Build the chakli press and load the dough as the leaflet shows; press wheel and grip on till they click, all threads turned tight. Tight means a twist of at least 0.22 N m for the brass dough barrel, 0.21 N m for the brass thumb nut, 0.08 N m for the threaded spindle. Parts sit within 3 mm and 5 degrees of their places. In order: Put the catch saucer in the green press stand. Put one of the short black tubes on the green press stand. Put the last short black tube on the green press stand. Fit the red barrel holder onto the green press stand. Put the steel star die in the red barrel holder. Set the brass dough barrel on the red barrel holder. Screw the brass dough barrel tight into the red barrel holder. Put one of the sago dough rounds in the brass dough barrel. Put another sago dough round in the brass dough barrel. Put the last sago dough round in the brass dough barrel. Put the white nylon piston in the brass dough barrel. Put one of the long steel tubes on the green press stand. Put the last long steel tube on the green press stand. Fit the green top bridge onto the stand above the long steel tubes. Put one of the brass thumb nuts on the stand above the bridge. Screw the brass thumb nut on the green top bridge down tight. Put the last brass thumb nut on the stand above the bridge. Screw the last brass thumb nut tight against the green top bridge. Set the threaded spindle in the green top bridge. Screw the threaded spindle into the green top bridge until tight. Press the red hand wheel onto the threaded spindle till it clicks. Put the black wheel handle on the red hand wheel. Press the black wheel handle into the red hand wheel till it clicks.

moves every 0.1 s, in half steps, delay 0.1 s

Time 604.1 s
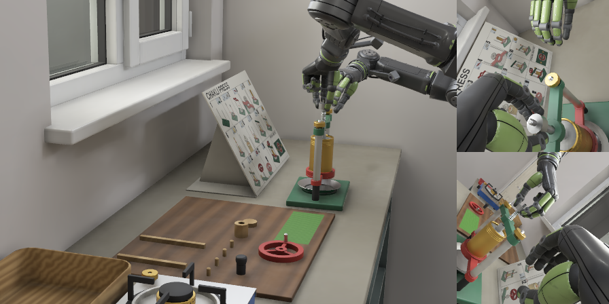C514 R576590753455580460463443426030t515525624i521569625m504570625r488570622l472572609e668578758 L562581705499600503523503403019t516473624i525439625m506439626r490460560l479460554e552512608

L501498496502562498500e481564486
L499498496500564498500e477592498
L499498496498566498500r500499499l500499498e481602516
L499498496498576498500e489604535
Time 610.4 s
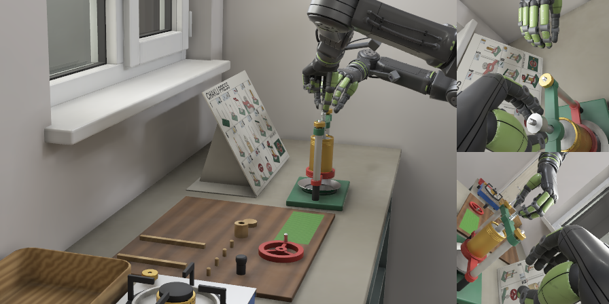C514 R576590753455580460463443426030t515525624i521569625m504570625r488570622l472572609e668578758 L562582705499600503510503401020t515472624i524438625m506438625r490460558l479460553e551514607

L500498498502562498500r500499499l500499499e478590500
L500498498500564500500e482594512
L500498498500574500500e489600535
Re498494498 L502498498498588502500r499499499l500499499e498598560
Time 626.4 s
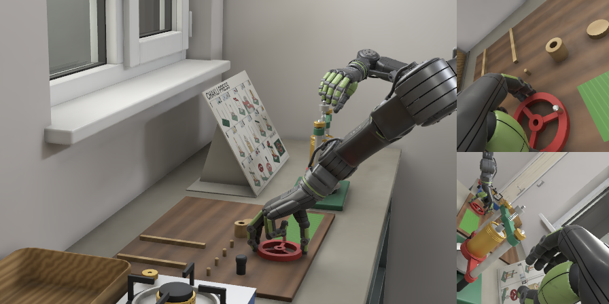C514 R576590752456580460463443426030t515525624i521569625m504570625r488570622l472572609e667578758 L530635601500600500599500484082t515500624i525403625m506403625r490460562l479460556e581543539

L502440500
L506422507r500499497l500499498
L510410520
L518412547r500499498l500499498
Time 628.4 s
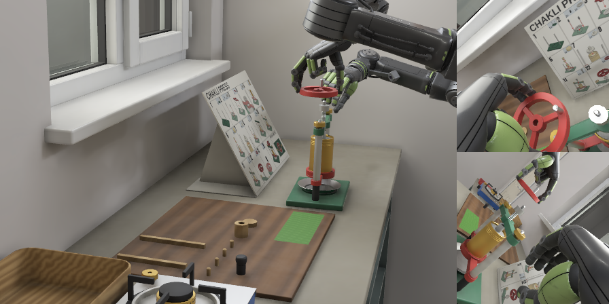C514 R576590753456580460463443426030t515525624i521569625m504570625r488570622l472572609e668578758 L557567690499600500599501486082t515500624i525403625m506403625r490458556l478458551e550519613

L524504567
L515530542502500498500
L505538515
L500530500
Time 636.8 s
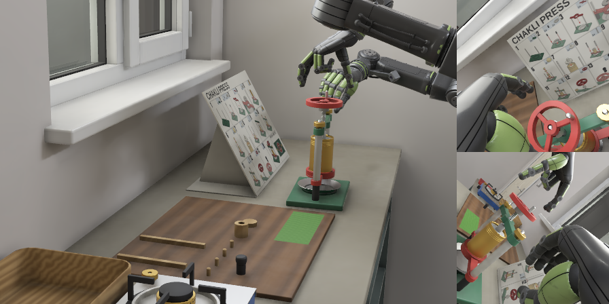C514 R576590753455580460463443426030t515525624i521569625m504570625r488570622l472572609e668579758 L562568705499600499599500488096t515512623i524394624m506393625r490459566l478461559e556515632

hold
hold
hold
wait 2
L494506479t500489502i500508502m500506500
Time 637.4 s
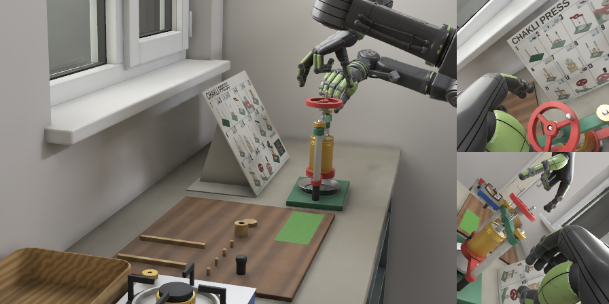C514 R576590753455580460464443426030t515525624i521569625m504570625r488570622l472572609e668579758 L562568705499600499599500488096t515512623i524394624m506393625r490459566l478461559e556515632

L485514458500498500500t500483501i500517501m500512500
L475524438t500485501i500516501m500512500
L470530422500496500500t500489500i500512500m500512500
L465536405500496500500t500487500i500512500m500512500
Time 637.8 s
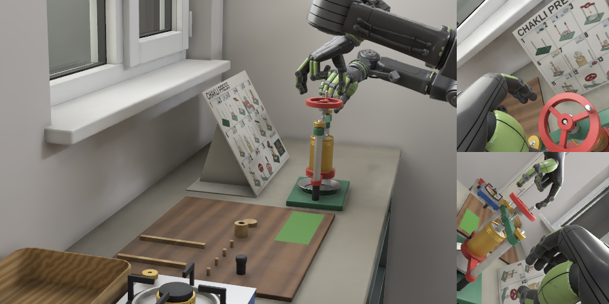C514 R576590753455580460464443426030t515525624i521569625m504570625r488570622l472572609e668579758 L558573693499600499599501489071t515495625i524412625m506407625r490459566l478461559e552518620

L460542394500496500500t500486500i500512500m500512500e481524394
L457544390500496500500t500488500i500511500m500512500
L457544390500496500500t500497500i500505500m500512500
L457544390500496500500t500498500i500504500m500505500
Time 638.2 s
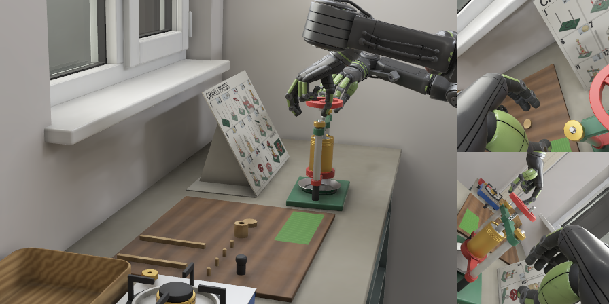C514 R576590752455580460464443426030t515525624i521569625m504570625r488570622l472572609e668579758 L550581673499600500600501492044t515482625i524424625m506420625r490459566l478461559e549523602

L457544390500496500500t500498500m500504500
L459544390500496500500t500491498i500505499m500503499r500500499l501500499e533532381
L459546390500496500500t500498500i500501500m500502500r500501500l501500500
L458544392500494500500i500499500
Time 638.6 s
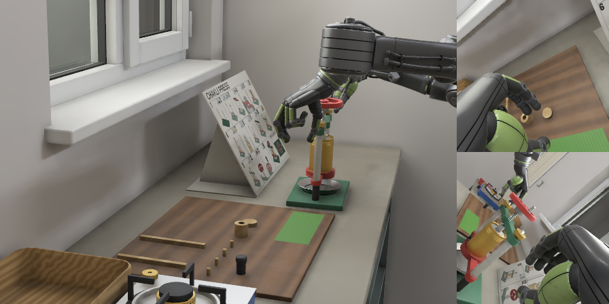C514 R576590752456580460463443426030t515525624i521569625m504570625r488570622l472572609e668579758 L539592646500600500600500495034t515477624i524429625m506427625r490460566l479461559e556533569

L459544390
L457542390498496502500
L460544392500496502500
L460544392500496500500
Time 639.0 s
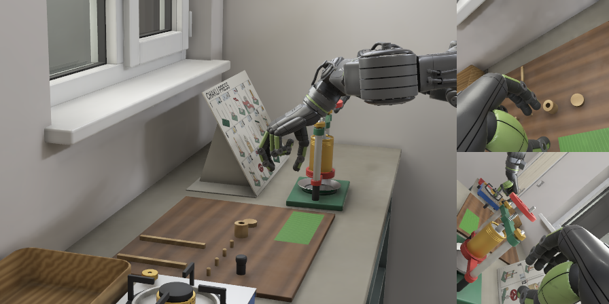C514 R576590752456580460463443426030t515525624i521569625m504570625r488570622l472572609e667578758 L531601626500600500600500498038t515479625i524427625m506427625r490460566l479461559e567539552

L460544392500494500500
L460542394
L460542392500496502500e560510463
L460542392500496502500e551512471
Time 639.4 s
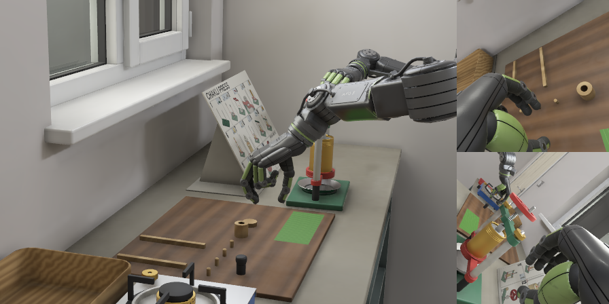C514 R576590752456580460463443426030t515525624i521569625m504570625r488570622l472572609e667578758 L521613599500600500600500501038t515479625i524427625m506427625r490460566l479461559e586543536

L461542396500496500500e537508480
L465538407500496500500e526504487
L472530422
L480520441498496502500
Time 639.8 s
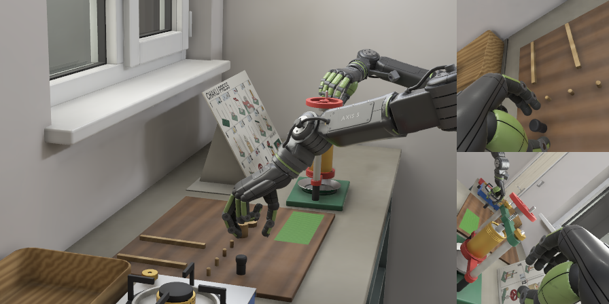C514 R576590752456580460463443426030t515525624i521569625m504570625r488570622l472572609e667578758 L513621581500600501600500503038t515479625i524427625m506427625r490460566l479461559e591544534

L485514458
L494506479
hold
L502496500500500500500
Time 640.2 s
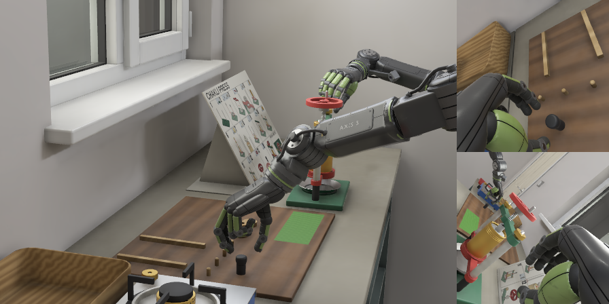C514 R576590752456580460463443426030t515525624i521569625m504570625r488570622l472572609e667578758 L510624573499600500600501505038t515479625i524427625m506427625r490460566l479461559e592544533

L502496502
hold
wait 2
L503498504
L505496505
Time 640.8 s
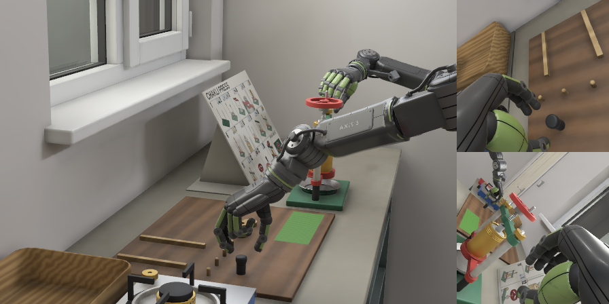C514 R576590752456580460463443426030t515525624i521569625m504570625r488570622l472572609e667578758 L510624573500600500600500505038t515479625i524427625m506427625r490460566l479461559e592544533

L505496503
hold
hold
L497504507
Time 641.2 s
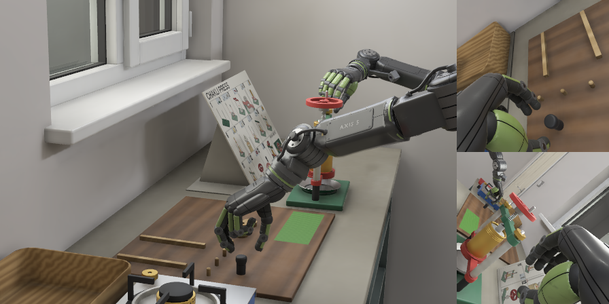C514 R576590752456580460463443426030t515525624i521569625m504570625r488570622l472572609e667578758 L511623574500600500600500505038t515479625i524427625m506427625r490460566l479461559e592544533

L494514511
L494520511
L496524509
L499522506
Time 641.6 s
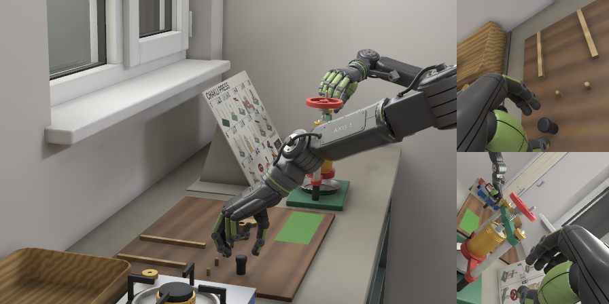C514 R576590752456580460463443426030t515525624i521569625m504570625r488570622l472572609e667578758 L509627576500600500600500505038t515479625i524427625m506427625r490460566l479461559e589544535

L502518502500500500500
hold
hold
hold
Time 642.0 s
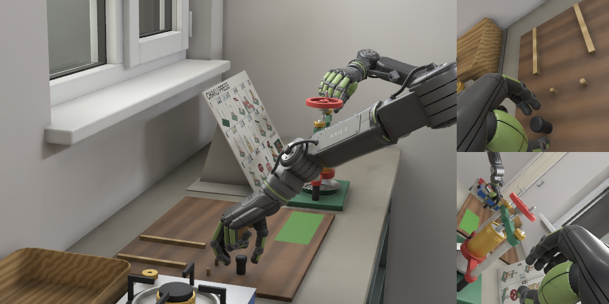C514 R576590752456580460463443426030t515525624i521569625m504570625r488570622l472572609e667578758 L509631576500600500600500505038t515479625i524427625m506427625r490460566l479461559e586544536

Lt500495500i500504500m500505500
L502498502
Lt500495500i500504500m500505500
Lt500495500i500504500m500505500
Lt500495500i500504500m500505500
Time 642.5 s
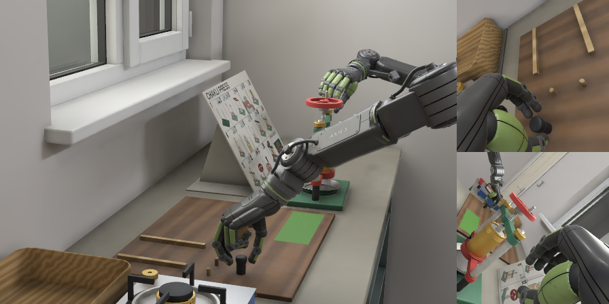C514 R576590752456580460463443426030t515525624i521569625m504570625r488570622l472572609e667578758 L509631576500600500600500505028t515474625i524431625m506432625r490460566l479461559e586544536

Lt500495500i500504500m500505500
Lt500495500i500504500m500505500
Lt499495500i500504500m500505500
Lt499500500i500504500m500501500
